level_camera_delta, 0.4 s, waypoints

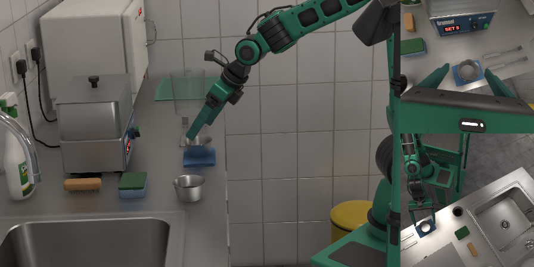R -32 612 1732, -52 82 24, 41 -1 91, 110. Camera 711, -2 34 94, 100 5 0

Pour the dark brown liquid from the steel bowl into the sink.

R503486402500484500500
